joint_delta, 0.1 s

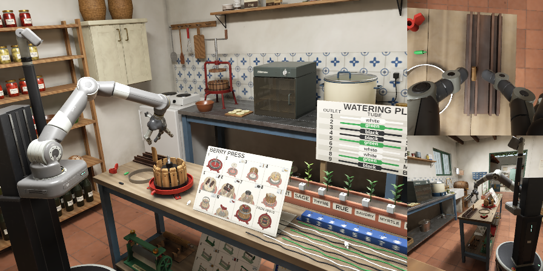R joints -80 49 -47 80 30 99 -70, 355 565 170, -39 24 -89, 48 88 3, 22, tips 0 -24 176, 30 124 157, 0 21 178, -30 124 158. Torso joints 718. Base. Camera 1148 -1281 799, -24 92 -30, 97 23 -8

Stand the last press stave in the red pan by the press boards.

R502508505506512486498499t500501500i500500500m500500500r500500501 B500500500
